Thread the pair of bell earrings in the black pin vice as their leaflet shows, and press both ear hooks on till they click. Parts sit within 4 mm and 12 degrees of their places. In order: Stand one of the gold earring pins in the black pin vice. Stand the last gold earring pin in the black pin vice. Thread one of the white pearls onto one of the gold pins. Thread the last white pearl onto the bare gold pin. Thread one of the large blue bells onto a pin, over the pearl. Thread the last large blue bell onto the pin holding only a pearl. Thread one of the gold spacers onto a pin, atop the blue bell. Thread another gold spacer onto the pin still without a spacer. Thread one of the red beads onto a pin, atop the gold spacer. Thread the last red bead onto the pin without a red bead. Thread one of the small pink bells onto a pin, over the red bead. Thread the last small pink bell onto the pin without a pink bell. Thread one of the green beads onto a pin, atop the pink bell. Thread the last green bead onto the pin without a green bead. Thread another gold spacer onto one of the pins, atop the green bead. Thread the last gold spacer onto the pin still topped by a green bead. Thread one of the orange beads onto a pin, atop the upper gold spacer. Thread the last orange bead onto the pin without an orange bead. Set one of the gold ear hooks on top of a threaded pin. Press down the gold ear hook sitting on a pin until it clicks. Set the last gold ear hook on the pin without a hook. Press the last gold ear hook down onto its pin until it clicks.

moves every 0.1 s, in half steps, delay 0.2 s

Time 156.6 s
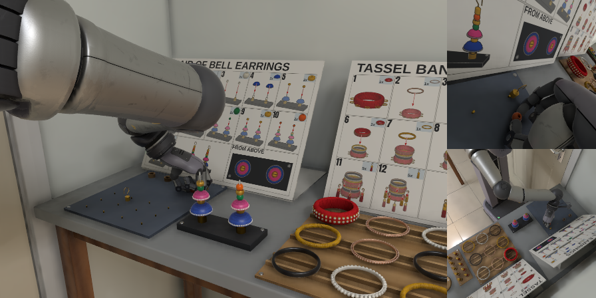C517 R480579449502599513599500484002t514527590i515548591m506537560r492534553e487517381

R506462471500474500500
R507456459500464500500i500498499
R508456453500456500500e572478442
R508458449500454500500e571476436
R508458447500452500500
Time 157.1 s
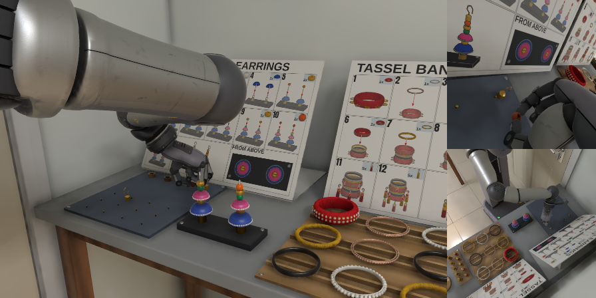C517 R481574445500599514600500498002t514527590i516547592m506537557r492535550e494514377

R508458447500452500500
R508458447500452500500t501503499i500497499
R508458447500454500500m500500499
R508460447498454500500
R508462447498454500500t501504499i501497499r500500499
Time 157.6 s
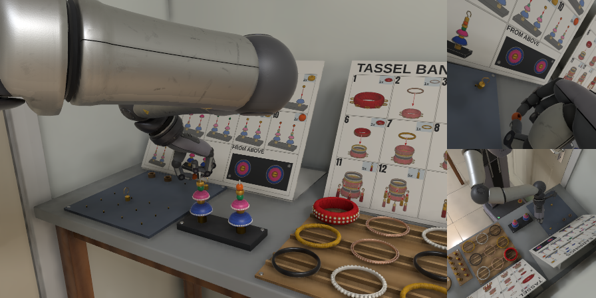C517 R483566435496599514596500528002t514527590i516547592m506537557r492535550e507508364

R508462449498452500500m500501499
R506462449500452500500t500503499
R506460449500452500500i500496498
R506462449500452500500e525482408
R508464449500454500500t500502499i500497498m500500501r500500501
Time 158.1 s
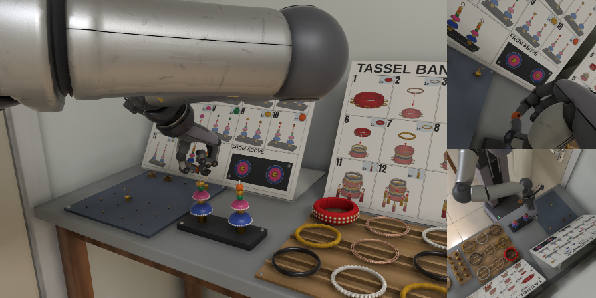C517 R485558424492599511580500559002t515528590i516547592m506537556r492535549e516502349

R508468453500456500500
R507474461500462500500
R504482470500472500500i500497499
R501490482500482500500
hold
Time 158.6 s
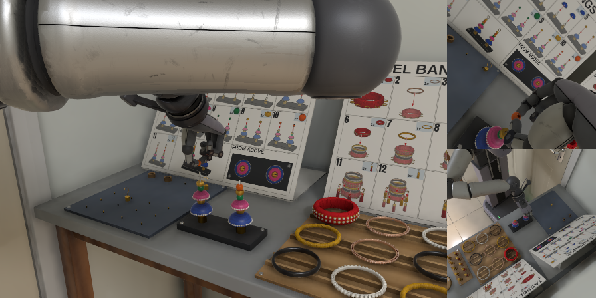C517 R487552415489599508559500581002t515528590i515547592m506537557r492535550e520498331

hold
R498498500
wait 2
R500508500
R502518500
R502524498
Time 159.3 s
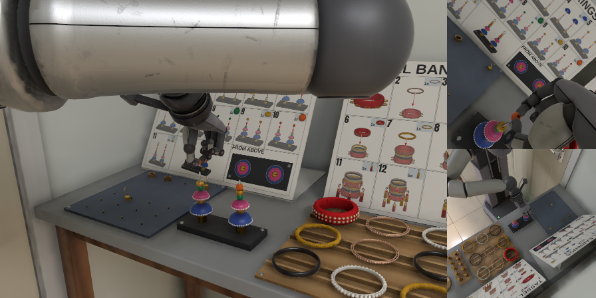C517 R487551413489599507555500584002t515528590i515547592m506537557r492535550e520497327

R502524498
R500528500
R500530500
R498524500
hold
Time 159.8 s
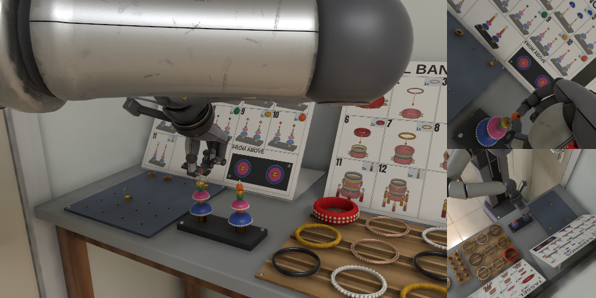C517 R488555413488599507555500584002t515528590i515547592m506537557r492535550e520498327

hold
hold
hold
Ri500498499
Rt500501500i500499500
Rt500499500i500501500
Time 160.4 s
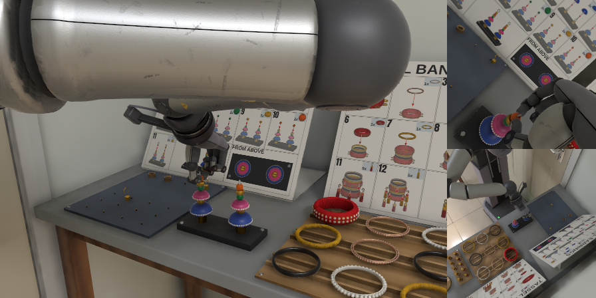C517 R488558413488599507555500584002t515528590i515547592m506537557r492535550e520499327

R498494502t500498500i500502500
R498478502t500496500i500503499
R498462506t500495500i500504500
R498464530i499506499m500499503r500499502
R499478560t500499500m500499504r500499504e496502552
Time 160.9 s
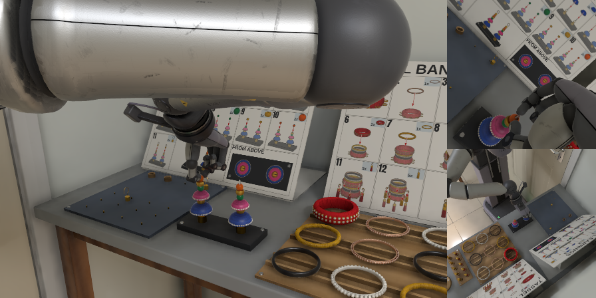C517 R488558413489599507555500584005t515526590i515549592m506537557r492535550e520499327

R497504592498500498500t500501500m500500504
R496530613i500501500r500500503
R495546625498500496500m500500502
R496558627
R495562623
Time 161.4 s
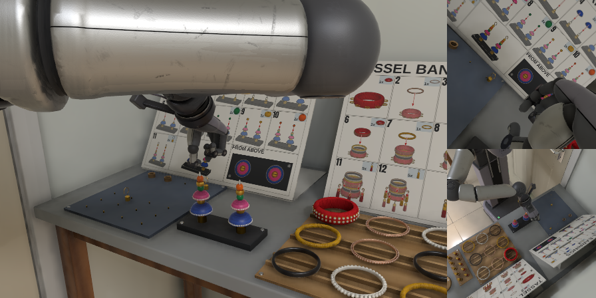C517 R488556427489599506555501584010t514523590i515555591m506537561r492534555e519499338

R496564613500500496500e451534598
R497556592e454534580
R497546568
R497530540
hold
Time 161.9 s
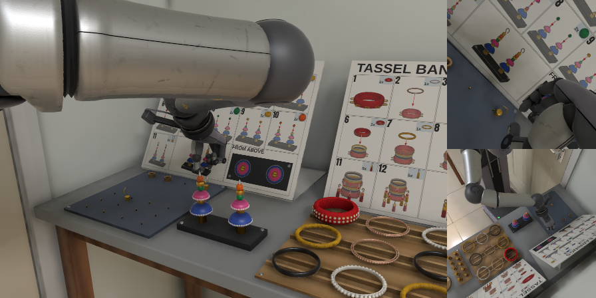C517 R487568450491599505555501584010t514523590i515555591m506536562r492534555e511504360

hold
hold
hold
R498512500
R498524500
R498534498
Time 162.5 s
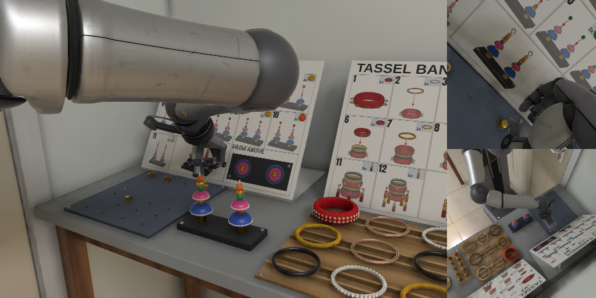C517 R487571453491599505555500584010t514523590i515555591m506536562r492534555e507507364

R500534498
R498532498
R498528500
R498520500
hold
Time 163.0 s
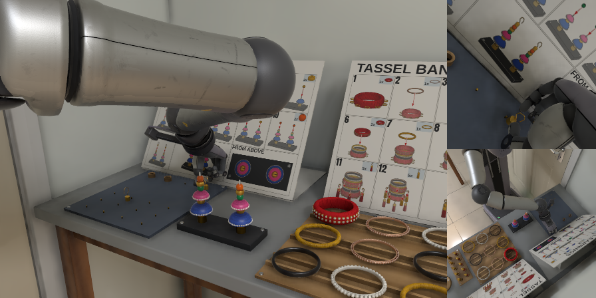C517 R487576453491599505555500584010t514523590i515555591m506536562r492534555e506509365

hold
hold
hold
Rt500505500i500495500
hold
Ri501495500
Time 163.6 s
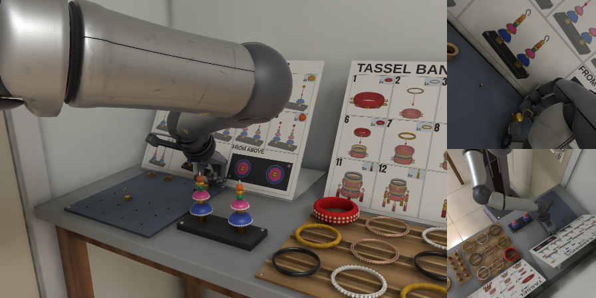C517 R487579453491599505555500584010t514524590i515555591m506536562r492534555e506510365

Ri501495500
Ri500495500
Rt500501500i500495500
Rt500499499i500499499
Rt500501498i500499498m500500498r500500498
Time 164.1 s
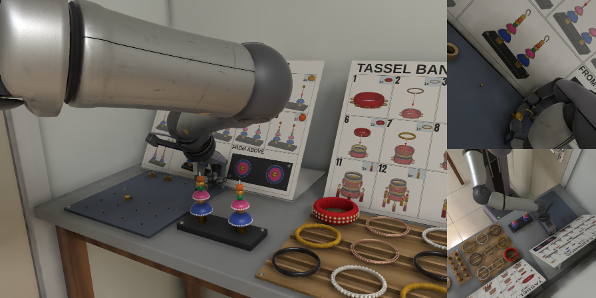C517 R487579453491599506555500584002t514528590i515548592m506536562r492534555e506510365

Rm500500497
R498496496t501504499i501496499r500500497
R501484488m500500497
R506470473500498500500r500500498
R514456451t500502500i500498499m500500498r500501498
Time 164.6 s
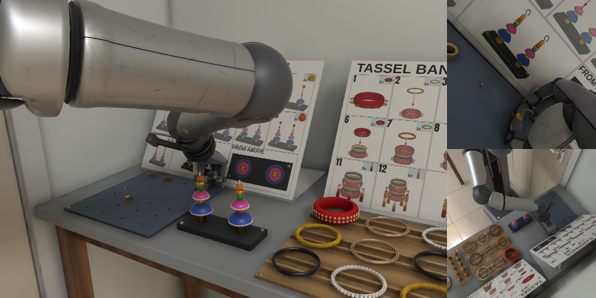C517 R487579453491599505555500584001t514528589i516547591m506537559r492534553e506510365

R521450428500496500500e545472430
R526446414e548474414
R527446406500496500500
R529446404498496500500
R527446406498496500500
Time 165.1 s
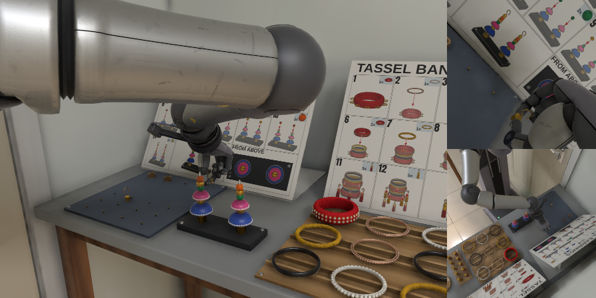C517 R491571442491599506553500585001t514528590i516546592m506537557r492535550e513506355

R527448406498494500500t501503499
R527448404t501504499i501497499
R529450404500496500500m500500499
R529450404500496500500r500500499
R527452406500496500500i500496498
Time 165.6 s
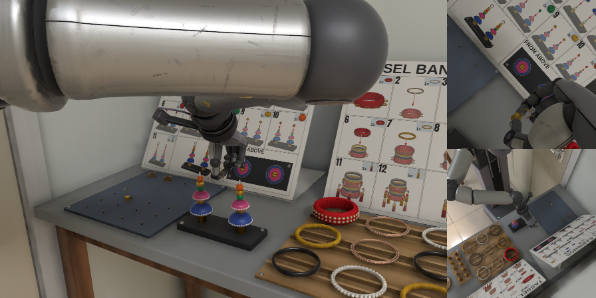C517 R497560423491599505551500586001t515528590i516547592m506537557r492535550e519500335

R525458412498496500500
R520466426498496500500
R516476445
R510486467t500502499i500497498
Rr500500501
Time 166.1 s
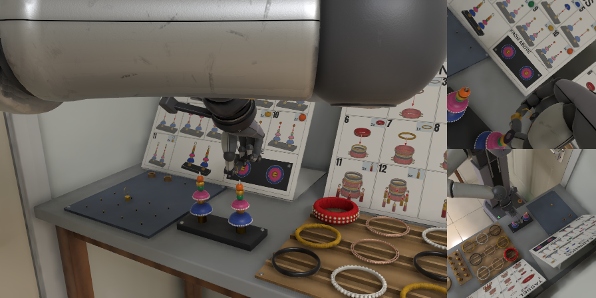C517 R502553407491599505549500587000t515528591i515546592m506537556r492535549e519496314

Rm500500501
Rt500503499
hold
hold
R500508498
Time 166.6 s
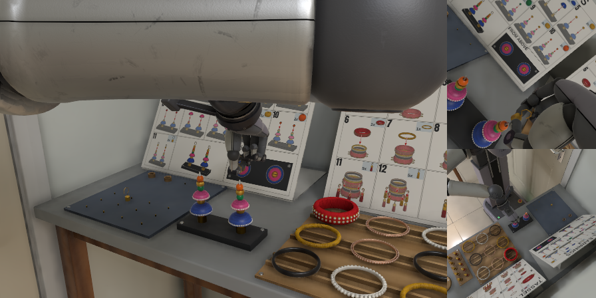C517 R504551403491599504548501588001t514528591i515546592m506536557r492535550e518496308

R500518498
R502524498
R500524500
hold
hold
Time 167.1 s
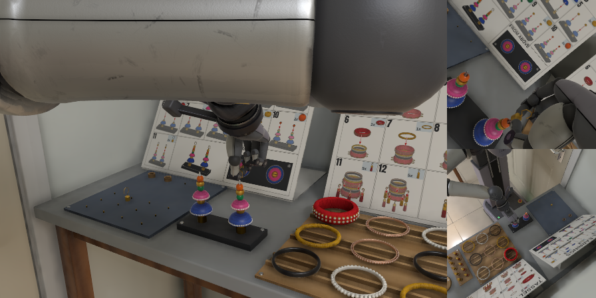C517 R504554402491599504548501588001t514528591i515546592m506536557r492535550e518496308

hold
hold
Ri500498499
R498500500500498500500t500501500i500499500
Rt500499500i500501500
Rt500498500i500502500
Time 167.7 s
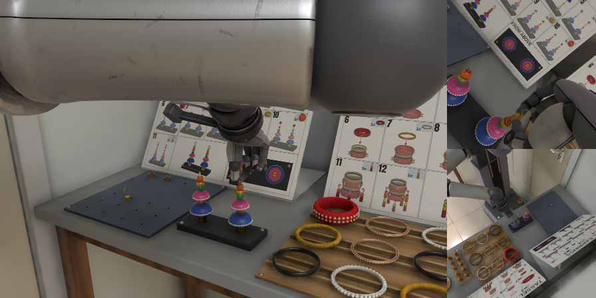C517 R504555402491599504548501588001t514528591i515547592m506536557r492535550e518497309

Rt500496500i500503500
R500498500t500495501i499504500
R498490500500502496500t500498500i499505500m500500501r500500501
R498482500498502494500t500501500m500500503r500499503
R494480500497500490500m500500504r500499504
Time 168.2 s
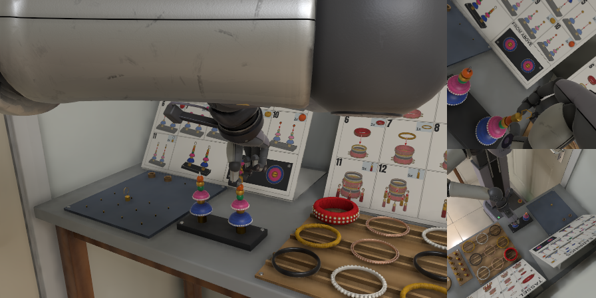C517 R504555402491599504547501588008t514523591i515551592m506537557r492535550e518497309

R492482503495500490500
Rm499500502r500500502
hold
Rm500500501
R498498500500500498500
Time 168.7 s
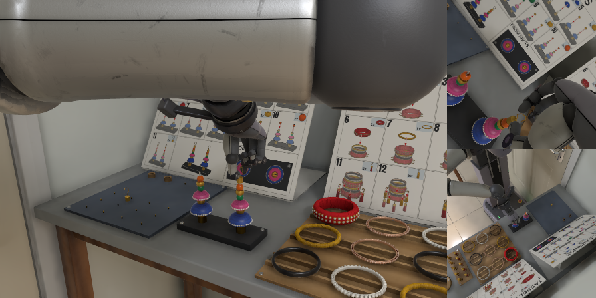C517 R504552402496600502548500588008t514525591i515554592m505536561r492534555e519496310

hold
hold
Rt501504500i501495500
Ri501494500
hold
hold
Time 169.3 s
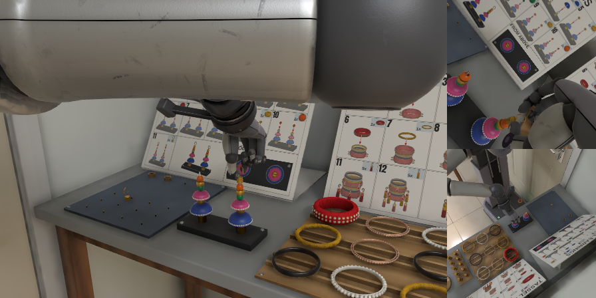C517 R504552402497600502548500588007t514525591i515554592m506536562r492534555e519496310

Rt500502500
Rt500498499i500499499
Rt500501498i501497498m500500499
Rt500502500i500499500m500500501
Rt500503499i500498499m499500500
R498500500t500504498i500497498m500500498r500500498
R498504500t500501500i500501500m500501500r500500501
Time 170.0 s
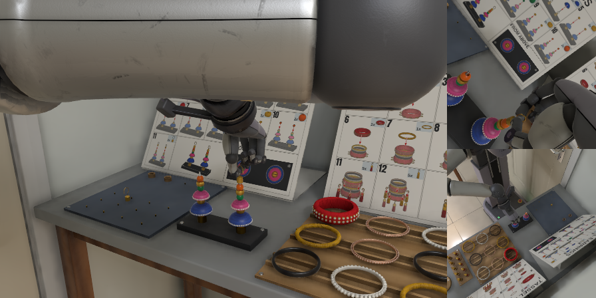C517 R504552402497600502548500588000t515530590i516546591m505536562r492534555e519496310

R498508500m500500501
R498512500r500500501
R498512500
R498514500
R498516500t499499501
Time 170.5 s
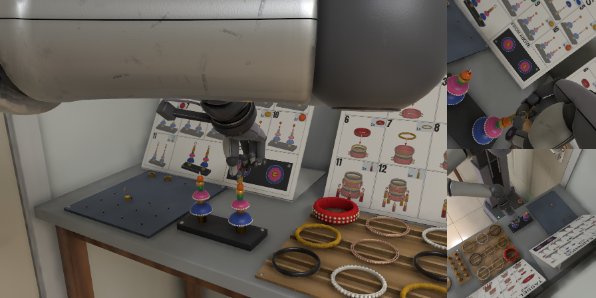C517 R504553402497600502548499588000t515532590i516547591m505536562r492534556e519496310

R500520500i499500501
R500522500t500500501i500500501
R500522498t500503500i500497500m500500498r500500498
Rm500500497
R500520498r500500497
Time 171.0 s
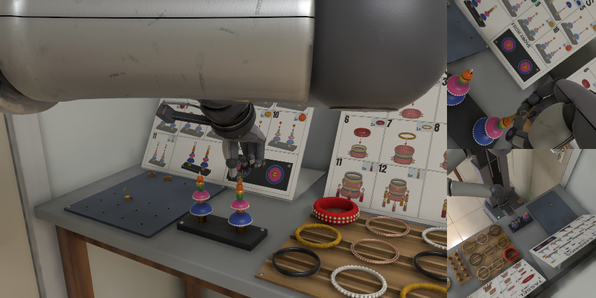C517 R504554403497600503548498588000t515532589i516547590m505536562r492534555e519496311

R500518498m500500497
R500510498
R500502498m500500497r500500498
R500500500
R500500500
Rm500501499r500501498
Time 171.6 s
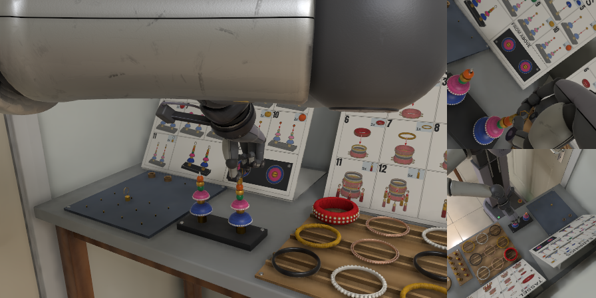C517 R504554402497600503548499588000t515532589i516547590m505536557r492534552e519496310

hold
hold
Rm500500499
hold
Rt500501500i500499500m500500501r500500501
Rt500500501i500500501
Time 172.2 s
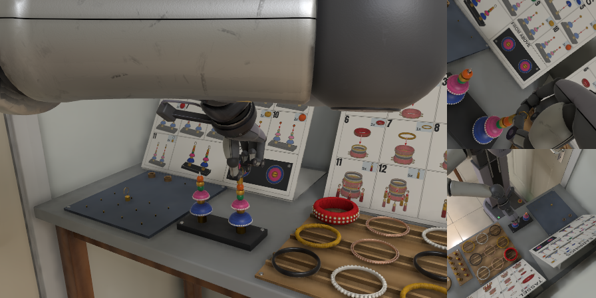C517 R504554402497600502548499588000t515533589i516546590m505537555r492535549e519496310

Rm500500502r500500502
Rt500499501i500501501m500500502r500499502
R498500502m500499503r500499502
Rr500499502
Rm500500502
hold
hold
R498500500
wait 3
R500504500t500498500i499502500m500500501r500500501
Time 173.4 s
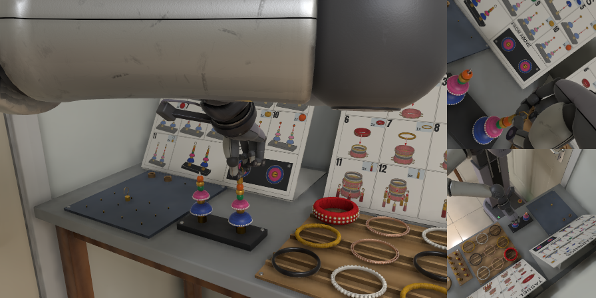C517 R504553402497600502548500588000t514533590i516546591m505537560r492534553e519496310

Rt500494500i499506500m500500502r500500502
R498500500t500491502i499508501r500500502
R494484502500498500500t500492502m500500502r500500502
R489470509500494500500t500495500
R466474525500484502500i500502500
R443490540500472502500t500500499
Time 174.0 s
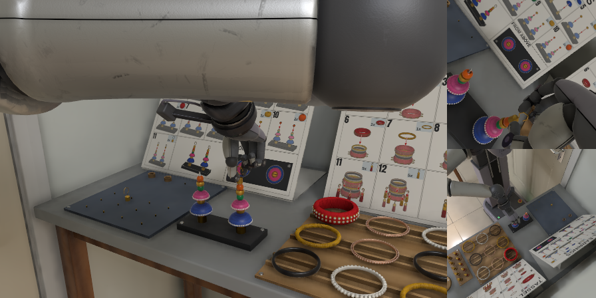C517 R504553402497600502547500588009t514524591i515554592m505537562r492534555e519496310

R422510556498462502500
R409522565498456502500
R403528570500454504500
R401532570500452504500e498510600
R401534570500452504500e492514603
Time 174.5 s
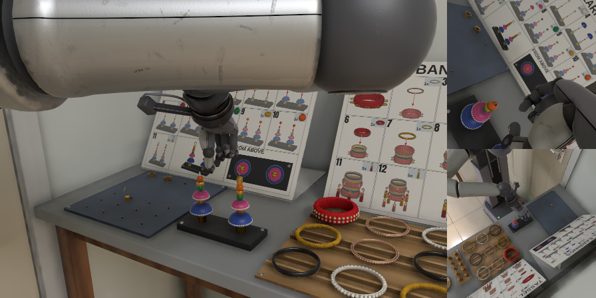C517 R491553411495600500528501596010t514524590i515556592m505537562r492534556e520495320

R401536570500452504500e486520603
R399536570500452504500
R399538570500452504500
R399538570500452504500
R401540570500452504500
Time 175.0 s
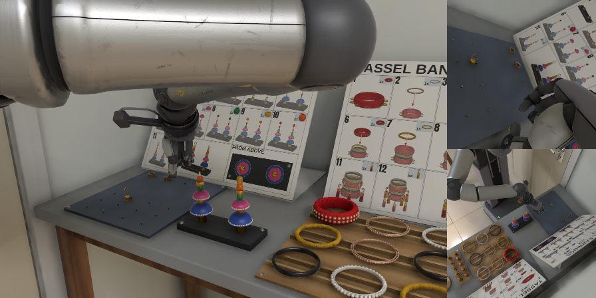C517 R472560425493600498495502600010t514524590i515556592m505537562r492534556e519498340

R403540568500454504500e451522600
R407540565502456504500
R422534554502464504500
R439528541502472502500
R462518523
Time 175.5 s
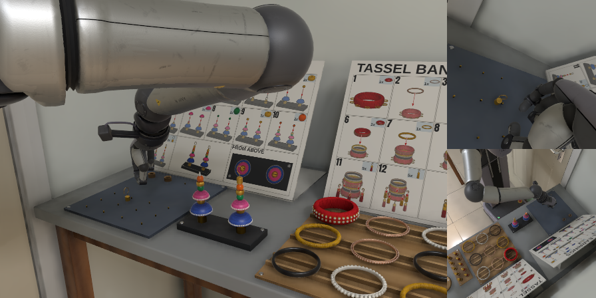C517 R453568438491599495464502593010t514524590i515556592m505537562r492534556e510501361

R481510511500490500500
hold
hold
hold
hold
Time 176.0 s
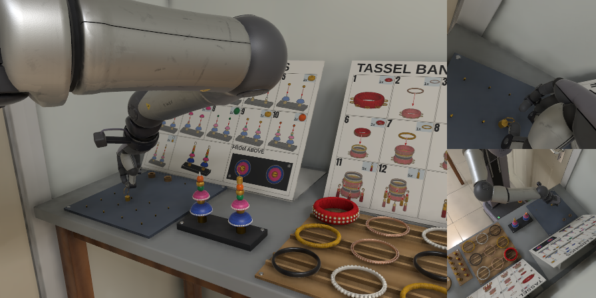C517 R447571442491599494454501589010t514524590i515556592m505537562r492534556e505503368

R498512498
R498524498
R496532498
R496534498
R496532498
R498528498
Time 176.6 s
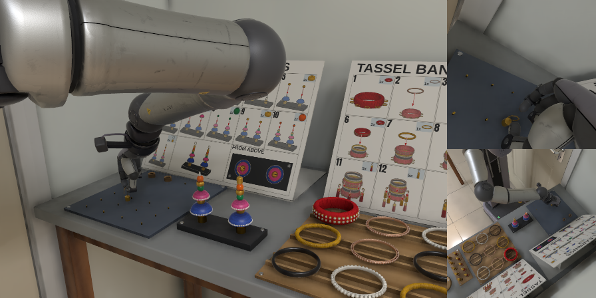C517 R447574442491599494454501589010t514524590i515556592m505537562r492534556e504504369

hold
hold
hold
hold
R498500500
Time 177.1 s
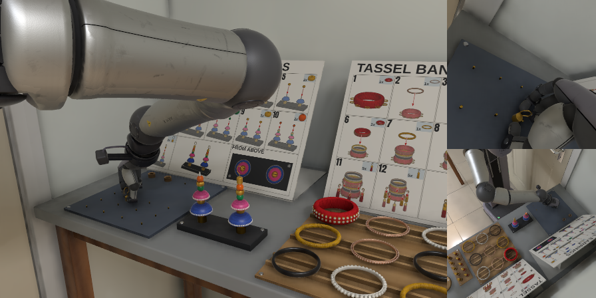C517 R447579442491599494454501589010t514524590i515556592m505537562r492534556e504507369

hold
Rt500504501i500495500
hold
Rt500504500i500495500
Ri501495500
Ri501495500
Rt500501500i501495500
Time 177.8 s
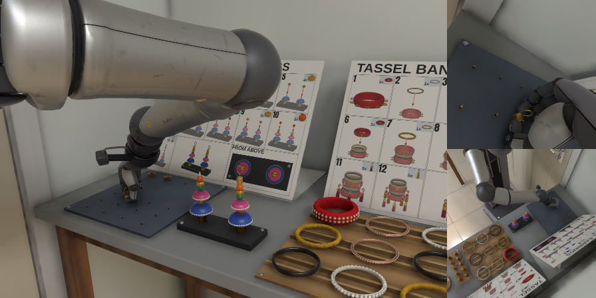C517 R447579442491599494454501589004t514527591i515551592m505537562r492534556e503507369

Rt500499499i500499499
Rt501501498i500498498m500500498r500500498
Rm500500497
Rt500504499i500496499r500500497
R500496498500502500500m500500497
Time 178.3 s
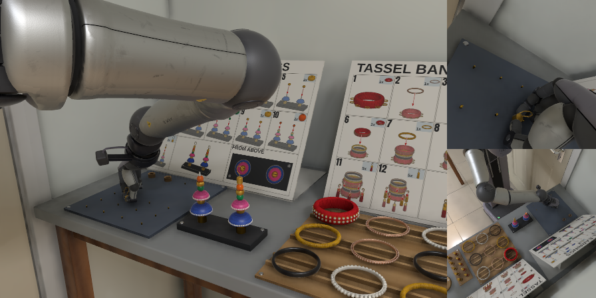C517 R447579442491599494454501589002t515527590i516547591m505537561r492534555e503507369

R504488496500506500500r500500498
R509476491502512500500m500500497r500500498
R519470485502520500500t501503499e524494470
R528468478502528500500r500501498
R536468473500534500500
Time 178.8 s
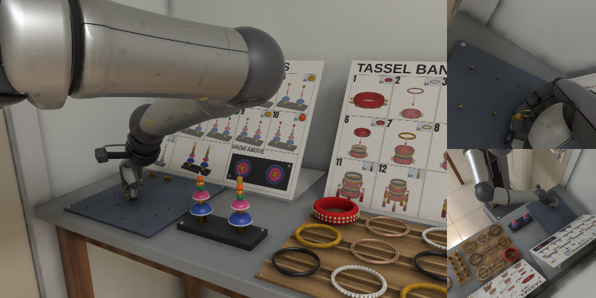C517 R448577441491599495458501591001t514528590i515546592m506537557r492534551e504506368

R538468471500538500500
R538468471500538500500
R538470471500538500500
R538470471500538500500
R540472469500538500500
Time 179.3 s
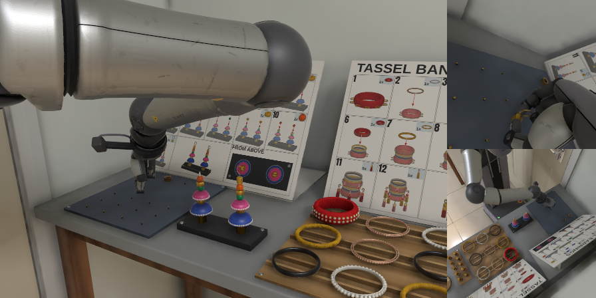C517 R455571436490599498480500598001t515528590i515546592m506537556r492535550e510505360

R538470469500538498500
R538472471500538498500e517500461
R538472471500538498500
R538472471500538500500
R538472471500540500500
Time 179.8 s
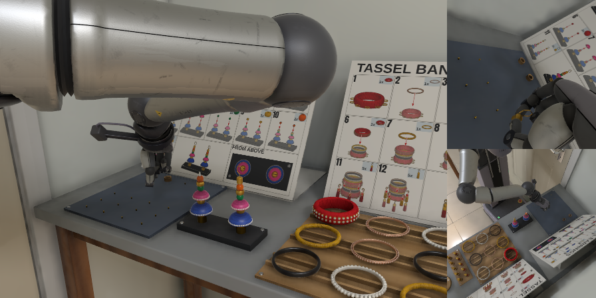C517 R463566431490599500506500600001t515528590i515546592m506537556r492535550e514503352

R538472471500538500500
R538472471500538500500
R538472471500538500500
R536472471500538500500
R538474471500538498500
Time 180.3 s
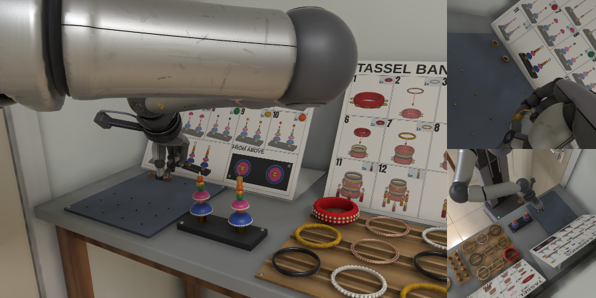C517 R470561426490599503529500596001t515528590i515546592m506537556r492535550e517502345

R536474469500538498500
R538474469500538498500
R538474471500538500500
R536474471500538500500e504496478
R536476473500538500500e504500478
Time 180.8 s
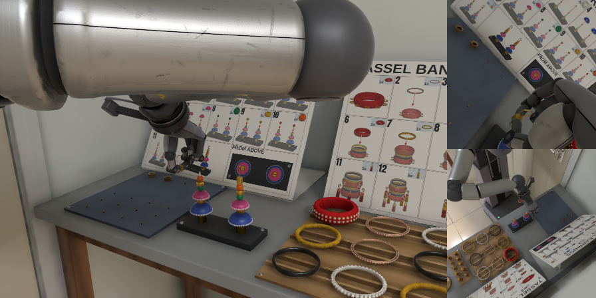C517 R479555419491599506555500583001t515528590i515546592m506537556r492535550e519500340

R532480473500536500500
R528486478500530500500
R521490482500522500500
hold
R504496496498506498500
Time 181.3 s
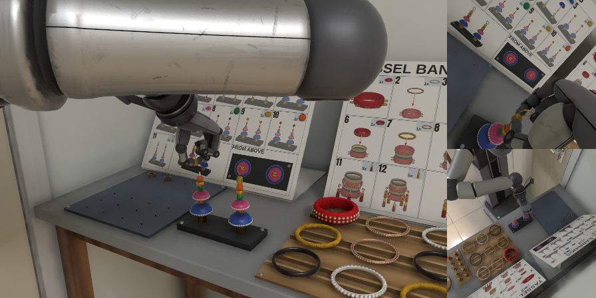C517 R486551414493599508574500568001t515528590i515546592m506537556r492535550e519499336

hold
hold
R498500500500500500500
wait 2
R498508500
R498518498
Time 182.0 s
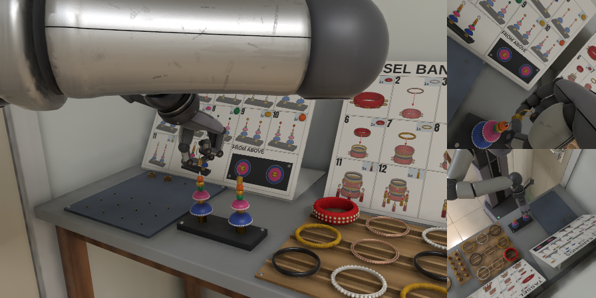C517 R487551413493599508576500565001t515528590i515546592m506537556r492535550e519499335

R498522498
R500522500
R500514500
R498508500
hold
